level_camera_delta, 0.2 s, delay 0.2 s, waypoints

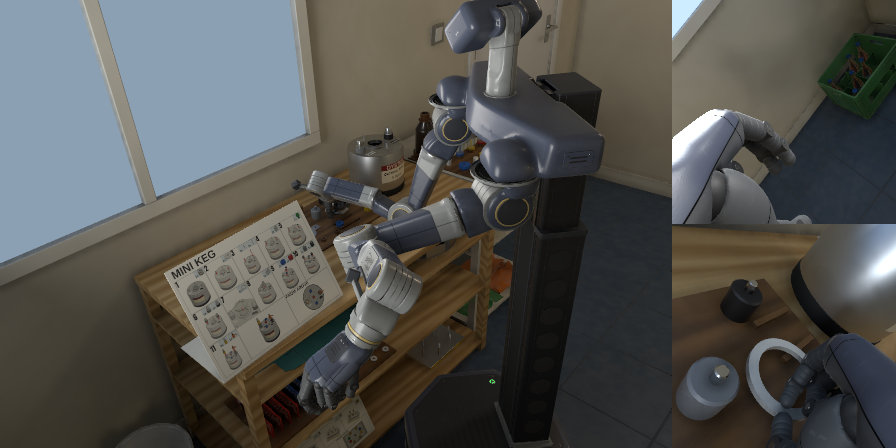R -85 962 1634, 1 99 11, 40 -10 91, 0, tips 18 35 106, 19 55 108, 6 44 66, -10 41 59, -21 40 53. L -66 721 621, 0 100 0, 93 0 37, 45, tips 15 -17 124, 24 -76 126, 7 -77 125, -10 -40 66, -21 -39 60. Base. Camera 979, -4 52 85, 100 8 0

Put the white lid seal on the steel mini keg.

R499423501500499500500t500504499i501497498m500500500r499501499l501499502 L500500500500501500501t500499500i500500500r500500499l500500500 B500500501
